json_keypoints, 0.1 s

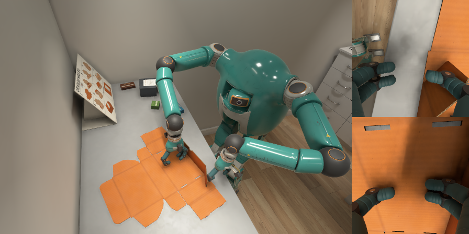R 528 -14 4, 8 9 -99, -99 9 -7, 45, tips 0 -32 129, 12 30 129, -12 30 131. L 437 180 26, 6 -11 -99, 99 -10 7, 45, tips 0 32 129, 12 -30 130, -12 -30 130. Base. Camera 906 429 831, -48 -56 -68, -77 64 2
{"right": {"points": [519.0, -25.4, 123.4, 560.5, -17.3, 6.5, 496.2, -11.3, 2.0], "thumb": [0.0, -32.2, 129.5], "index": [11.5, 29.6, 129.3], "middle": [-11.5, 29.8, 131.1]}, "left": {"points": [430.7, 192.5, 144.9, 469.6, 176.7, 27.9, 405.3, 183.1, 23.6], "thumb": [0.0, 31.6, 129.2], "index": [11.5, -30.3, 130.5], "middle": [-11.5, -30.1, 130.4]}, "base": [0.0, 0.0, 0.000]}

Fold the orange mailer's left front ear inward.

{"right": {"points": [518.1, -26.9, 105.6, 565.4, -19.2, -10.3, 493.3, -12.5, -16.5], "thumb": [0.0, -31.3, 129.1], "index": [11.5, 38.2, 138.9], "middle": [-11.5, 36.4, 134.7]}, "left": {"points": [464.7, 167.1, 144.9, 503.8, 151.4, 28.0, 439.4, 157.7, 23.6], "thumb": [0.0, 31.9, 129.2], "index": [11.5, -30.4, 130.1], "middle": [-11.5, -30.2, 130.3]}, "base": [0.0, 0.1, 0.000]}
